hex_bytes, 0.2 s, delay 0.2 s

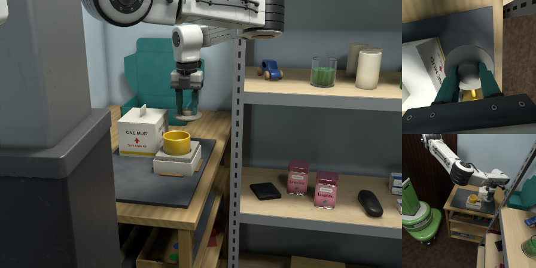R -44 405 1299, 0 100 0, 99 0 -17, 38. Base. Camera 552, 0 35 94, 100 0 0

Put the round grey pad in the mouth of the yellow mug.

5DD7F17C5800800800A3C800800800
